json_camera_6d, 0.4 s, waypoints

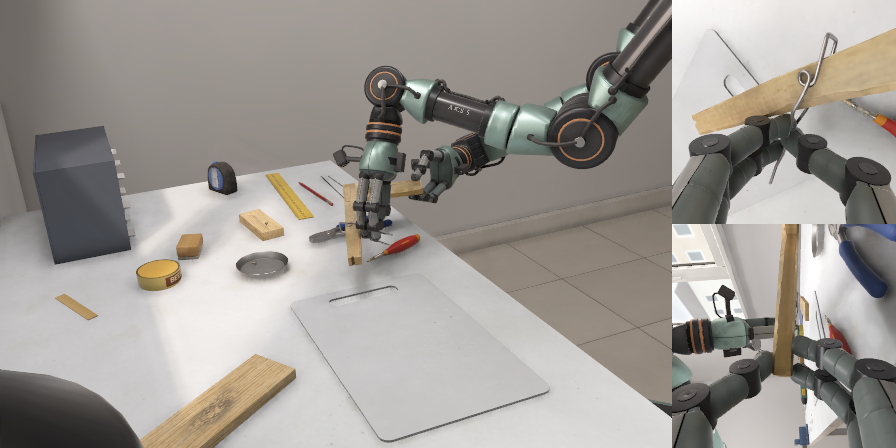R 156 -78 1341, -59 33 -74, 6 93 37, 9, tips 0 -14 145, 12 13 147, -12 12 146. L 59 11 1154, -12 99 0, 43 6 90, 0, tips 0 6 144, 12 1 144, -12 -6 147. Camera 1302, -6 -92 -39
{"right": {"position": [0.156, -0.078, 1.341], "rotation": [-0.808, -0.174, 0.563, 0.059, 0.927, 0.371], "gripper": 0.009, "thumb": [0.000, -0.014, 0.145], "index": [0.012, 0.013, 0.147], "middle": [-0.012, 0.012, 0.146]}, "left": {"position": [0.059, 0.011, 1.154], "rotation": [-0.895, -0.107, 0.432, 0.428, 0.056, 0.902], "gripper": 0.000, "thumb": [0.000, 0.006, 0.144], "index": [0.012, 0.001, 0.144], "middle": [-0.012, -0.006, 0.147]}}

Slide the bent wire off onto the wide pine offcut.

{"right": {"position": [0.158, -0.079, 1.346], "rotation": [-0.805, -0.180, 0.566, 0.056, 0.925, 0.375], "gripper": 0.000, "thumb": [0.000, 0.009, 0.134], "index": [0.012, -0.007, 0.137], "middle": [-0.012, -0.006, 0.138]}, "left": {"position": [0.057, 0.018, 1.140], "rotation": [-0.899, -0.102, 0.426, 0.421, 0.061, 0.905], "gripper": 0.000, "thumb": [0.000, -0.013, 0.134], "index": [0.012, 0.012, 0.138], "middle": [-0.012, 0.010, 0.138]}}
